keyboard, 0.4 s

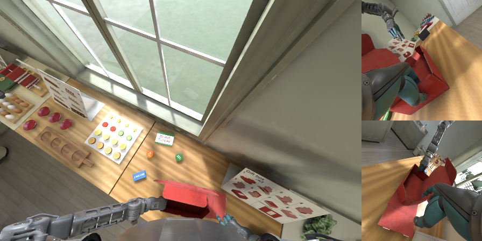R 255 787 -258, 7 98 21, -93 -1 36, 34, tips 18 25 125, 23 106 123, 5 43 81, -11 40 73. L -111 912 -188, 16 97 19, -98 13 14, 0, tips 15 -34 123, 17 -52 125, 7 -45 63, -10 -43 55. Base. Head 0 69. Camera 963, 0 93 36, 100 0 0

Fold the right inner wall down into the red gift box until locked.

R> z6 index 1 12 -5 middle 0 3 6 ring 0 2 6
